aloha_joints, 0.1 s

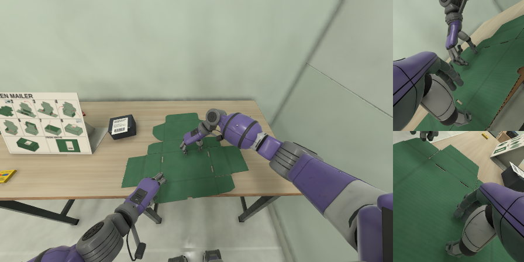R joints 54 24 -56 71 81 -67 -61, 462 -42 29, 0 0 -100, 1 100 0, 46, tips 15 16 124, 24 77 126, 6 77 125, -10 40 66. L joints -10 51 -38 134 -24 -36 49, 286 107 55, 41 -13 -90, -77 49 -42, 46, tips 15 -16 124, 24 -77 126, 6 -77 125, -10 -40 66. Torso joints 536. Base. Camera 87 -10 572, 68 -9 -73, -14 -99 0
[-0.174, 0.891, -0.672, 2.340, -0.422, -0.626, 0.855, 0.48, 0.015, -0.016, 0.124, 0.024, -0.077, 0.126, 0.006, -0.077, 0.125, -0.010, -0.040, 0.066, 0.945, 0.416, -0.976, 1.243, 1.406, -1.171, -1.064, 0.48, 0.015, 0.016, 0.124, 0.024, 0.077, 0.126, 0.006, 0.077, 0.125, -0.010, 0.040, 0.066, 0.536, 0.000, 0.000, 0.000]

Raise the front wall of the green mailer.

[-0.357, 0.752, -0.610, 2.300, -0.706, -0.487, 0.926, 0.48, 0.015, -0.017, 0.124, 0.024, -0.077, 0.126, 0.006, -0.077, 0.125, -0.010, -0.039, 0.066, 0.934, 0.383, -0.980, 1.172, 1.412, -1.155, -1.133, 0.47, 0.015, 0.017, 0.124, 0.024, 0.076, 0.125, 0.006, 0.077, 0.125, -0.010, 0.040, 0.066, 0.536, 0.000, 0.000, 0.000]
